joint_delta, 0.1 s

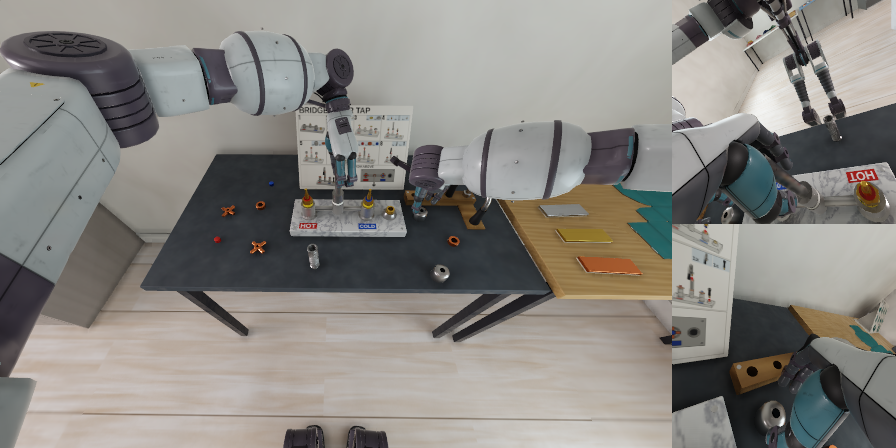R joints 119 47 -118 106 49 -82 121, 740 -292 850, 1 -1 -100, 63 -77 2, 60, tips 21 18 153, 34 98 154, 9 99 155. L joints 119 19 -103 71 131 -91 -109, 721 -1 981, 1 1 -100, 92 38 1, 30, tips 21 -33 153, 33 -83 155, 9 -83 154. Torso joints 457. Base. Head 1 52. Camera 204 2 1408, 62 1 -78, 2 -100 0

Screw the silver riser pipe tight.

R500500500501500500500499t500500500i500500500m500500500 L505574500580520676727501t500501501i500500500m500499501
